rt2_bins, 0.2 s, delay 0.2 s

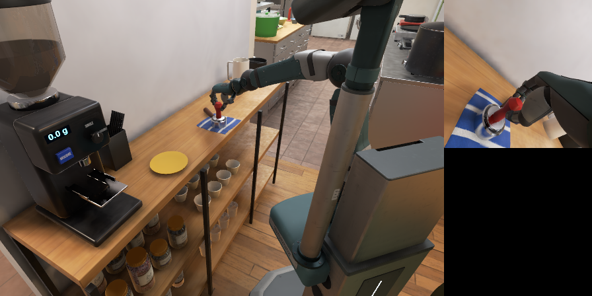R 598 243 75, 36 5 -93, 81 48 34, 29, tips 15 23 124, 21 68 125, 4 67 125. Camera -408 518 554, 80 -23 -56, -28 -96 0

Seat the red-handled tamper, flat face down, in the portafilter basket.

0 128 127 126 128 127 129 217 128 128 128 128 128 128 128 128 128
